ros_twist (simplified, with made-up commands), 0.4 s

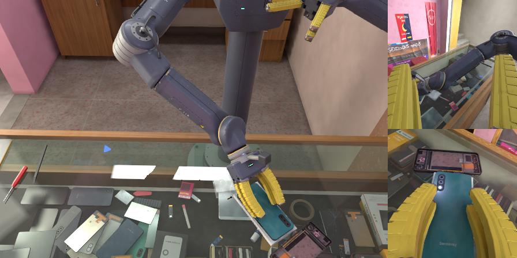R 799 -160 43, 79 33 -52, 39 -92 1, 48. L 471 -66 412, 51 -86 -7, -84 -51 19, 110. Camera 1161 -427 798, -67 11 -74, 16 99 0

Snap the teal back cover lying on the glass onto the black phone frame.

right_twist: {linear: {x: 0.001, y: -0.001, z: -0.028}, angular: {x: 0.00, y: 0.00, z: 0.00}}
right_gripper: {position: 0.046}
left_twist: {linear: {x: 0.000, y: 0.000, z: 0.000}, angular: {x: 0.00, y: 0.00, z: 0.00}}
left_gripper: {position: 0.110}
